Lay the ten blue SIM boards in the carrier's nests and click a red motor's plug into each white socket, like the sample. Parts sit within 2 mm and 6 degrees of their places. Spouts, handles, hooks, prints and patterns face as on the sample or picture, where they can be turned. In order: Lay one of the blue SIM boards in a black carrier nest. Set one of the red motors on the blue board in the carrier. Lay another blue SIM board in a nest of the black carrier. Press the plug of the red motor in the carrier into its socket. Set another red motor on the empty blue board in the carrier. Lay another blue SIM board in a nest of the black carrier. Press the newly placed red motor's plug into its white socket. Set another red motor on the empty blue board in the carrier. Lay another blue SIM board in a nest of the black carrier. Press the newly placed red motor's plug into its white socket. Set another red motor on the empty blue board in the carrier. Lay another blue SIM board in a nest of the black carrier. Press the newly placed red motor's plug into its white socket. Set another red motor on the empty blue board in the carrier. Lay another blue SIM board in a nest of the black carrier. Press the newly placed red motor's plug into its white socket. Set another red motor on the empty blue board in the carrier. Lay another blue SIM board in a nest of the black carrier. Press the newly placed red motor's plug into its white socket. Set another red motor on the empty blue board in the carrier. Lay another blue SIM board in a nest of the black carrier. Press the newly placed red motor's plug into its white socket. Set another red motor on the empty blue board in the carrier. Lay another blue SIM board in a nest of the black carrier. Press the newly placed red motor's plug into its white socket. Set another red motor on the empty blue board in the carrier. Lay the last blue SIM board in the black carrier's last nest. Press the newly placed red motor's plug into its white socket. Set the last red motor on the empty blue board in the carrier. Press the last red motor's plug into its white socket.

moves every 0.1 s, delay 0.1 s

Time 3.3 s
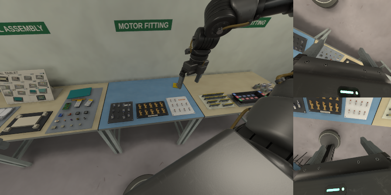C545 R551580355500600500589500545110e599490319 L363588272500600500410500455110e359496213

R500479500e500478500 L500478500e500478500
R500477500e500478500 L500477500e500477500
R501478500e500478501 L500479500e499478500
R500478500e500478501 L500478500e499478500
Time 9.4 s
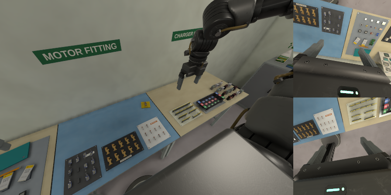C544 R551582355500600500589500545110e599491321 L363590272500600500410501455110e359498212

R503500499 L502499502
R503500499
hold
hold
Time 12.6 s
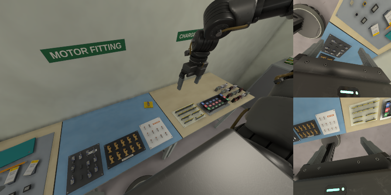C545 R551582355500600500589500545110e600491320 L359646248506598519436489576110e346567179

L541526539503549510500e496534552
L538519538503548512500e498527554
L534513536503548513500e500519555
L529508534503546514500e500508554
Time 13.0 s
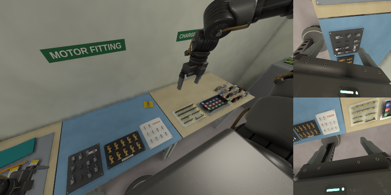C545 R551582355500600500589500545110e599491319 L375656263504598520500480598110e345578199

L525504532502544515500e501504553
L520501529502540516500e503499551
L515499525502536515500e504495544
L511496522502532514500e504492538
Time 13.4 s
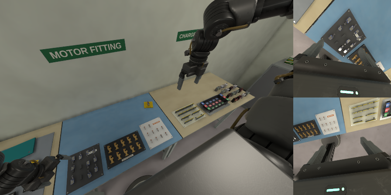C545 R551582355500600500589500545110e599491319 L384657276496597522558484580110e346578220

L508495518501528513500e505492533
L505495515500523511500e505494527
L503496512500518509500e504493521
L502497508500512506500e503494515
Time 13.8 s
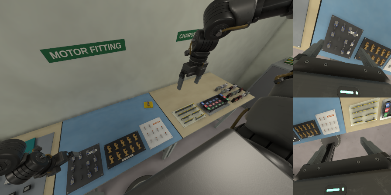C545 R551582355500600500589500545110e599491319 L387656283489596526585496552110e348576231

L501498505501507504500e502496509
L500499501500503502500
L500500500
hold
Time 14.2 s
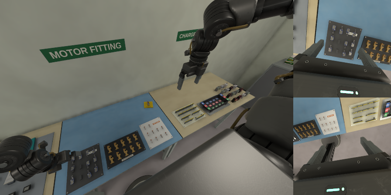C545 R551582355500600500589500545110e599491319 L388655285486595527590500544110e348574234

hold
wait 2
R502501500
R506502501501501501500
R512503501501503501500
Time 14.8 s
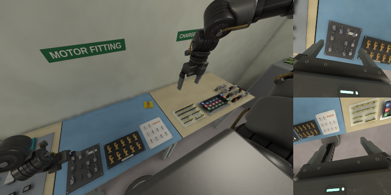C545 R552582355500600500590500544110e601492319 L388655285486595527590500544110e348574234

R517505502502504501500e514504493
R521507502502505502500e517505490
R524510501503505503500e522509488
R527514500502506503500e526515488
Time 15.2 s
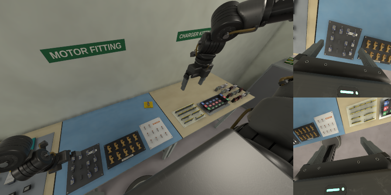C545 R560585356497600503592502539110e608495315 L388655285486595527590500544110e348574234

R530518499502506503500e528518487
R530522497502507504500e530522485
R528527494502506504500e531526485
R525532491501506505500e531532486
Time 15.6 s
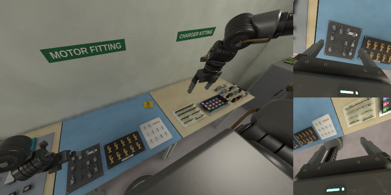C545 R571593355492599506595506530110e619504310 L388655285486595527590500544110e348574234

R521537489501505505500e530536488
R514541487500504506500
R507545484500503506500e526545492
R498548482499501506500e522549496
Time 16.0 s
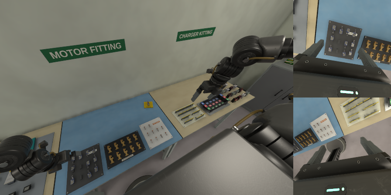C545 R577610350484598507596514525110e631520306 L388655285486595527590500544110e348574234

R489550481499499507500e516551500
R480549480498497507500e511553505
R471548478498495507500e507555508
R463545477499492506500e499554515
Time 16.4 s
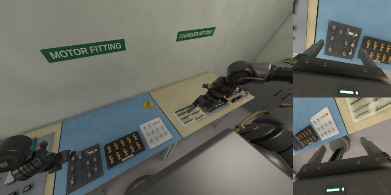C545 R570629342474596504593524528110e636541307 L388655285486595527590500544110e348574234

R458542476500490505500e493551520
R454537476500488505500e487548523
R452533475500486504500e481545527
R452526477502484503500e476538530
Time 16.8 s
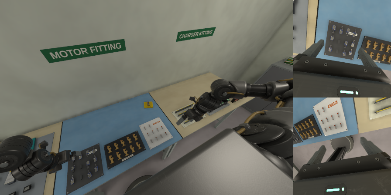C545 R553645333467594499586530542110e631561316 L388655285486595527590500544110e348575234

R454522477503483502500e472532532
R458518477504482502500e469524531
R463514479505482501500e467517531
R468510481506482499500e465512533
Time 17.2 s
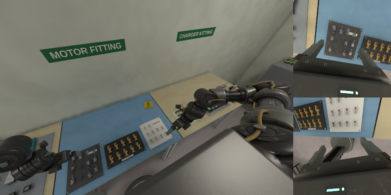C545 R536652324465594496572529563110e619571328 L388655285486595527590500544110e348574234

R474508483506482498500e464506532
R479506487507483498500e464499530
R485504490508483497500e466496527
R490503493508485497500e468493523
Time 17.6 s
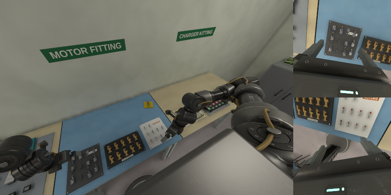C545 R527655318469595498555520581110e605572340 L388655285486595527590500544110e348574234

R493502496508485496500e469492522
R496501499507487496500e472489519
R499500500507489496500e474489516
R500499502506491497500e479488512
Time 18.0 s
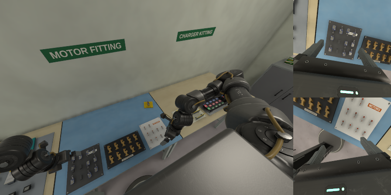C545 R525656318474596503540508591110e593568348 L388655285486595527590500544110e348574234

R501499502506492497500
R502499503505493498500e486490507
R502499502503495498500
R501499502502497499500
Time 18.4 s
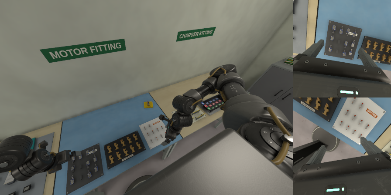C545 R526655319476597507531501595110e588564351 L388655285486595527590500544110e348574234

hold
hold
R502506504500501500460 L504505499500500500460e501500503
R503512508500501500460 L509512498500500500460e503499509
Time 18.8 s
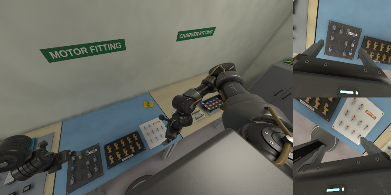C545 R526655319477597507530500595110e588564351 L388655285486595527590500544110e348574234

R505523515500502500460 L517523497500500500460e507503517
R507531522500503500460 L523531496500500500460e510513519
R510540529500504500460 L529540494500500500460e516527519
R511544533500504500460 L532545494500500500460
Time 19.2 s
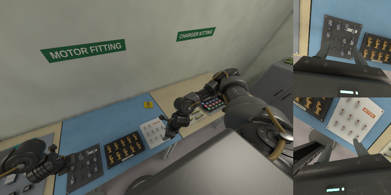C545 R528667327477597508534500594053e595571346 L396667283486595527590500544054e352579241

R511547533500504500500 L534548493500500500474
R510546532500504500500 L533547493e523546504
R508539528500504500500 L528539494
R506531523 L523531495
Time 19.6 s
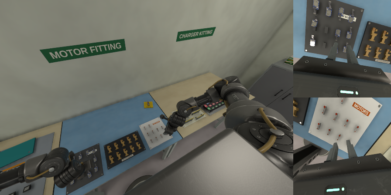C545 R532685340478597509539500592028e597578343 L409685281486595527589500545028e361596244

R505521516501502501500 L515521497
R503513509e497504500 L509514497
R502506503e497501501 L504506499
Re497499502
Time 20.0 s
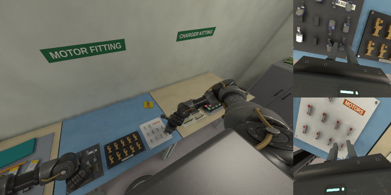C545 R533692345477597510540500591028e595581343 L413692280486595527590500545028e365602244

hold
hold
hold
hold
hold
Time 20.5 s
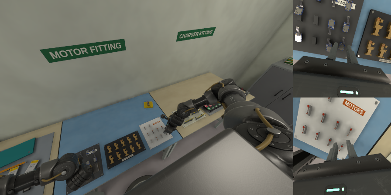C545 R533691344478597510540500591028e595581343 L413692280486595528590500545028e365602244

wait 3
R500500500
hold
hold
L500504499
L500507499
L500509499
L501508500
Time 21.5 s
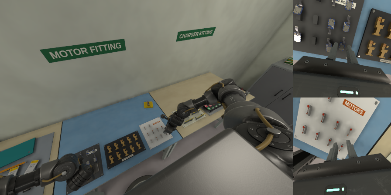C545 R533691344478597510540500591028e595580343 L413693280486595527589500545028e365603243

L501506500
L500503500
hold
hold
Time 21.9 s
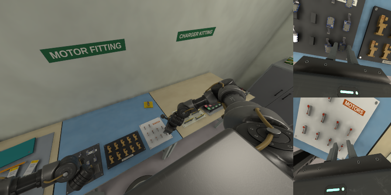C545 R533691344478597510540500591028e595581343 L414696280486595527590500545028e365603242

hold
L500500500500500500488
hold
hold
hold
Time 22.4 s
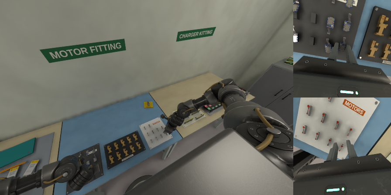C545 R533691344478597510540500591028e595581343 L414696280486595527590500545018e365603242

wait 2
L500499500
L500498500
L500495500
L500492500
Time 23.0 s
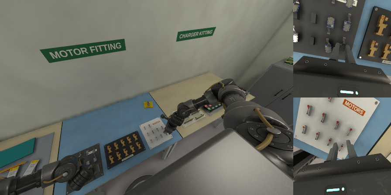C545 R533691344478597510540500591028e595581343 L414695280486595527590500544018e365603243

L500489500
L500489500
L500491500
L500495500
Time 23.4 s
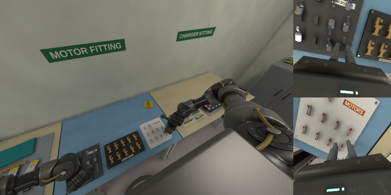C545 R533691344478597510540500591028e595581343 L414691280486595528589500545018e364601244

hold
L501499500
hold
hold
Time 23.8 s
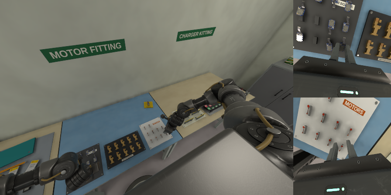C545 R533691344478597510540500591028e595581343 L414690280486595527590500545018e365601244

L499500499
hold
L501500500
L506498503
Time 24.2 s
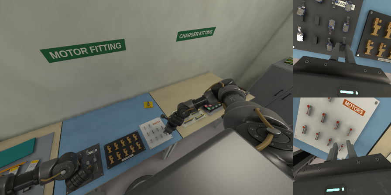C545 R533691344478597510540500591028e595581343 L414690280486595527590500545018e365601244

L513496507
L523496513
L534497518e532507538
L544498522e543500553
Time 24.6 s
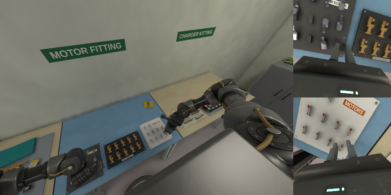C545 R534691345478597510540500591028e596581343 L422689284487595528590500544018e372603254

L549499525e552489563
L550499526e558482563
L550499526e560480556
L550499525e558487542
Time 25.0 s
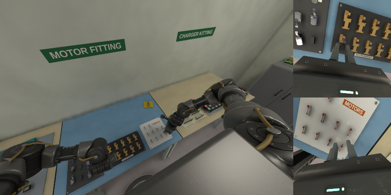C545 R533692344478597510540500591028e595581343 L441689294486595528590500545018e394598277

L550500525e554498526
L550500525e550507515
L551500526
L550502525
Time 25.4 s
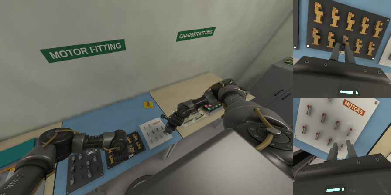C545 R533691344478597510540500591028e595580343 L461689305486595527589501545018e415598286

L549503525
L543506521
L535507518
L522506512
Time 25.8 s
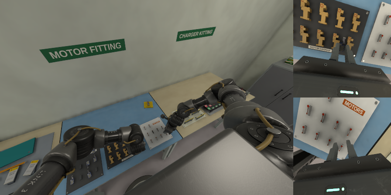C545 R533691344477597510540500591028e595580343 L479691313486595527589501545018e433599288

L512504506
L505502503
hold
hold
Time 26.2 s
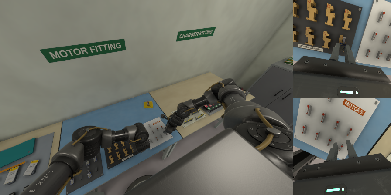C545 R533691344478597510540500591028e595580343 L482692315486595527590500545018e437600288

hold
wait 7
R500503498500501499488 L500503499
R501506496 L500506499
R501508496 L500508499
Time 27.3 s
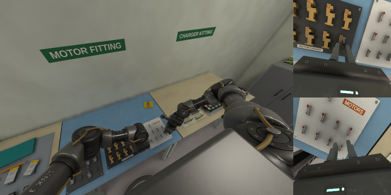C545 R533693344478597510541500591019e595581343 L482693315486595527590500544018e437600287

R501507498 L500507499
L500505499
R499502500 L500503500
hold
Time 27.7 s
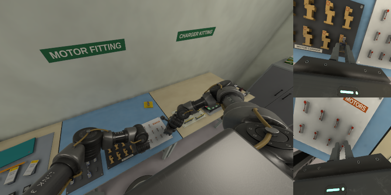C545 R534694343478597510541500591016e594583343 L482695315486595527590500545018e437601287

hold
hold
L500501500500499500510
hold
L500501499500500500500
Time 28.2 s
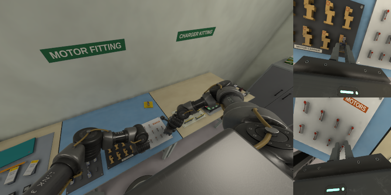C545 R534695343478597510541500591016e594583343 L482695315486595527589500545028e437602286

hold
L500499500
L500495500
R501500499 L499490500
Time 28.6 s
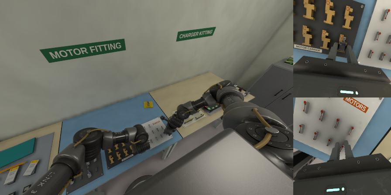C545 R534695343478597510541500591016e594583343 L482695315486595527589500545028e437601287

L493487498
L485487496
L473490493
L463492490
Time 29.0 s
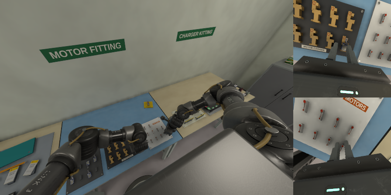C545 R534695343478597510541500591016e594583343 L477690314486595528589500545028e430599288

L453495487
L447497485
L445499484e446493490
L445500484e446492486
